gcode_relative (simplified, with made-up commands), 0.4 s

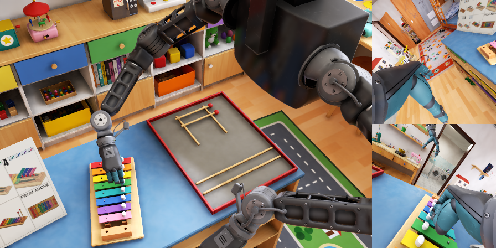R 499 -143 75, 1 34 -94, 26 91 33, 0, tips 21 44 80, 17 47 124, 6 44 75, -10 40 66. L 429 319 239, 0 0 -100, -100 0 0, 96, tips 15 12 123, 21 -106 124, 4 -106 125, -13 -107 122. Camera 716 664 1171, -36 -61 -71, -86 50 1

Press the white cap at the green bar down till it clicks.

T1 G91 G1 X-7.7 Y-19.4 Z0.5
T1 M100 (index) 0.1 -1.2 -0.9
T2 G91 G1 X0.0 Y-0.1 Z0.0
